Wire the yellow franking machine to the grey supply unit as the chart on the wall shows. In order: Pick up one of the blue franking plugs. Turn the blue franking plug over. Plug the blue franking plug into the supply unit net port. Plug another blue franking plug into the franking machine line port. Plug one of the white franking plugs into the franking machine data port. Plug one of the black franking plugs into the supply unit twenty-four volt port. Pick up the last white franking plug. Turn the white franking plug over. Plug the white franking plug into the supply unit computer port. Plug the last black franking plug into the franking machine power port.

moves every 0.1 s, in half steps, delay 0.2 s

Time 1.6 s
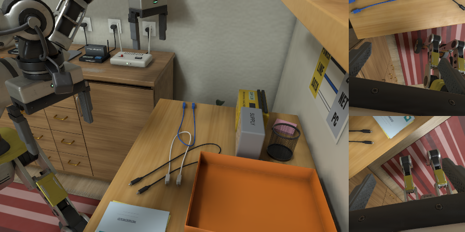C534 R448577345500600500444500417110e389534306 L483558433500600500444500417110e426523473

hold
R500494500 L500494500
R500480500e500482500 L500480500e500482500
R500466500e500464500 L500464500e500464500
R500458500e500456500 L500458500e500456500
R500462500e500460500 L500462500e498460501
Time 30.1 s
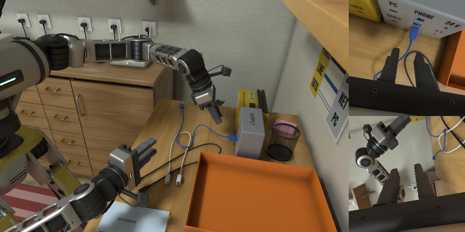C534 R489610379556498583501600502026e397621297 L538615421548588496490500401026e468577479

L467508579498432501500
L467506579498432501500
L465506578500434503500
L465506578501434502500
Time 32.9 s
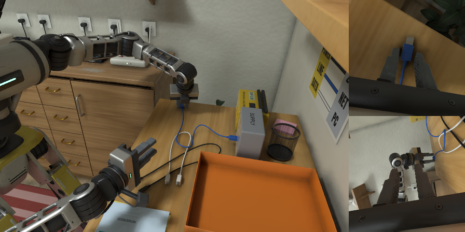C534 R489610379556498583501600501026e397621296 L510639479497589545600500507026e454577495

hold
L500500500
hold
hold
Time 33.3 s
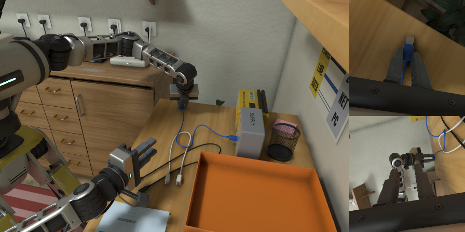C534 R489610379556498583501600501026e397621296 L510639479497589545600500507015e454577495

hold
L500474500
L502448499500502500500
L507432496500512500500
L516430494500526500500
L527442488502544499500
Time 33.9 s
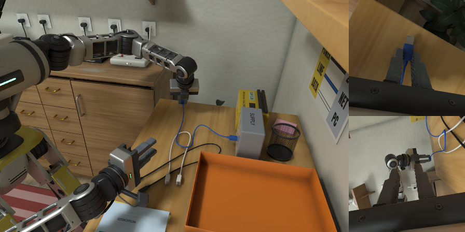C534 R489610379556498583501600501026e397621296 L510631479498589545600500506015e453576495

L536462484502558499500
L542478481502564499500
L543486480502566499500
L542488479502566499500
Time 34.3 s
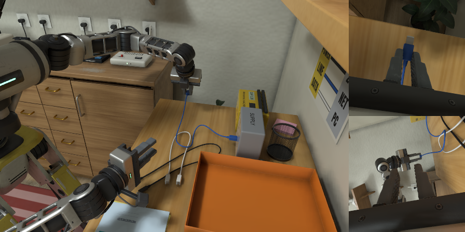C534 R489610379556498583501600502026e397621296 L517620476514589543595499470015e452573497

L539490478502566499500
L539490478502568499500
L539490475500568497500
L539490475500566497500
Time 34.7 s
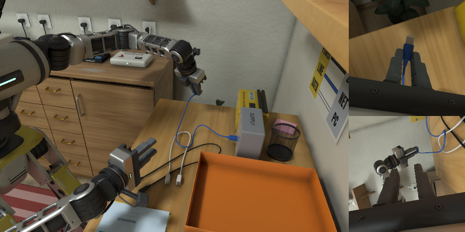C534 R489610379556498583501600502026e397621296 L526618471535588532569500427015e451572498

L537492475502566499500
L538494474502568499500
L541500474502566499500
L544512474502560499500e515502490
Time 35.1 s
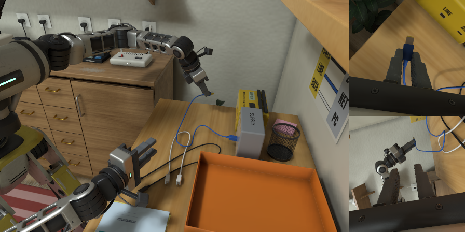C534 R489610379556498583501600502026e397621296 L534616465547588511524500403015e449571499

L545528476502552499500e524506483
L544544482500532500500
L541556487500514500500
L532552492
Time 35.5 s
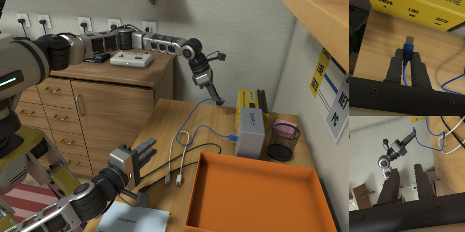C534 R489610379556499583500600501026e397621296 L544620460548587492483500402015e452572497

L522542495
L512522498
hold
hold
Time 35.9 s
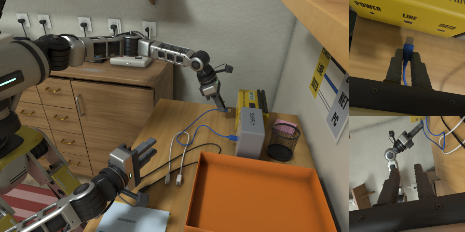C534 R489610379556499583501600501026e397621296 L550630458548587490479500402015e457576492

hold
L500500500
hold
L504500502500502500500
L510500502
L513500503497502500500
L510500502
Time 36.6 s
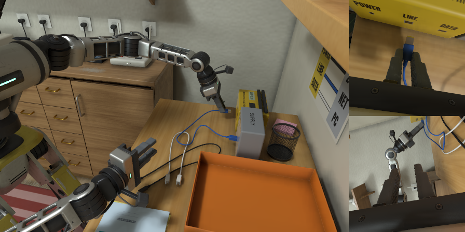C534 R489610379556498583501600501026e397621296 L551631459548587490479500402015e458577491

L510500502500502500500
L510498502500502500500
L511498501
L513500503500502500500
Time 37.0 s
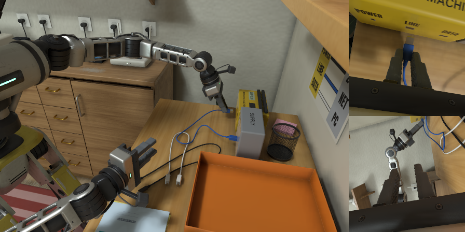C534 R489610379556498583501600501026e397621296 L553631459547587489478499403015e459577490

L511500501
L512500498
L512500498
L510500497
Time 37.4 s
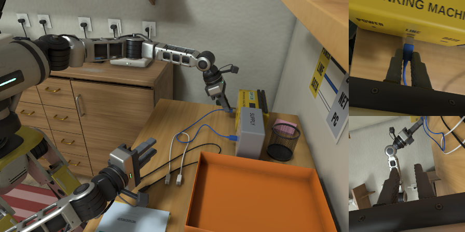C534 R489610379556498583500600501026e397621296 L556631460547587488476499403015e461578488

L510498497499500498500
L513498497
L516498497
L516498497
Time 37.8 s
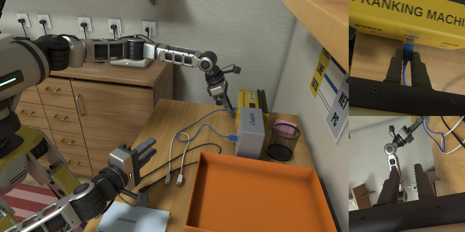C534 R489610379556498583501600501026e397621296 L557631459547588488476499403015e463578486

L519500495
L522500495
hold
hold
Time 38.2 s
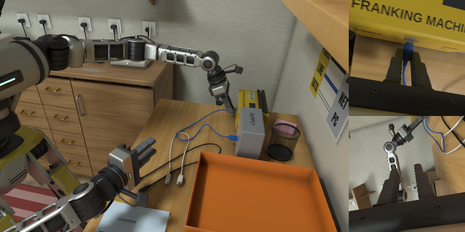C534 R488610379556498583501600501026e397621296 L559631459546588487476499403015e464579484

hold
hold
L509500498
L503500497499500496511
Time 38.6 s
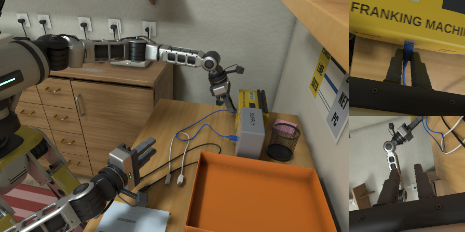C534 R488610379556498583501600501026e397621296 L559631459545588488476499403015e465579483

hold
L500502500
hold
hold
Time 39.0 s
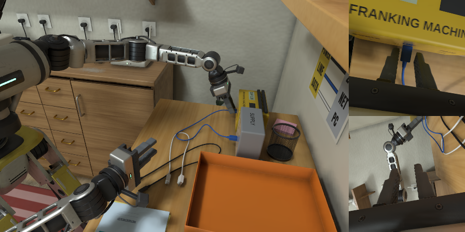C534 R489610379556498583500600502026e397621296 L560631458547588487476498403026e465579484

hold
hold
hold
hold
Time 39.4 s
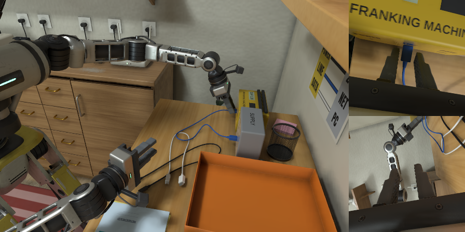C534 R489610379556498583501600501026e397621296 L560631458547587487476499403026e464579484

hold
hold
hold
hold
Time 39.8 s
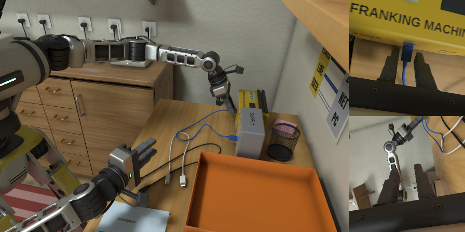C534 R489610379556498583501600501026e397621296 L560631459547587487476499403026e464579484

hold
hold
hold
hold
